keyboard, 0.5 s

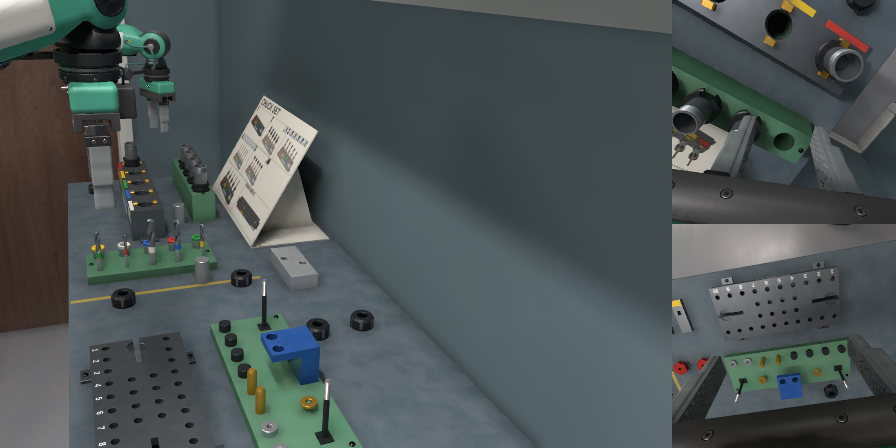R -266 234 672, 0 100 0, -40 0 92, 110. L -455 382 1577, 0 100 -1, -67 0 74, 50. Base. Camera 568, 2 38 93, 100 -6 0

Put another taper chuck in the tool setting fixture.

R> s1 L> d63 f39 w1 e4
